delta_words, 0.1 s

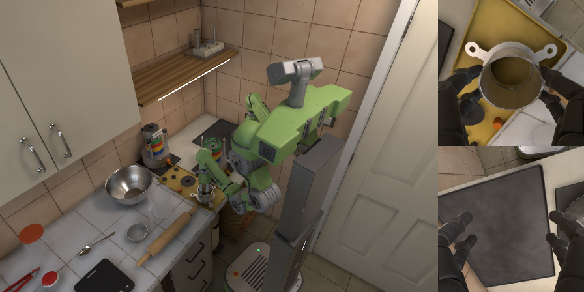R 203 1031 1378, 1 100 0, -76 1 -65, 105, tips 19 -61 146, 18 61 146, -18 61 147, -18 -61 147. L -74 1149 1011, 0 100 0, -9 0 -100, 74, tips 19 45 146, 18 -45 147, -18 -46 147, -18 46 147. Base. Camera 1221, 0 63 77, 100 0 0

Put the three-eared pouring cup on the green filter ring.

R right 0 open 1t500500500i500500501m500500500r500499500 L left 11 up 31 away 14 cw 1 close 15t499471494i500543489m500545489r500455489 B500500500
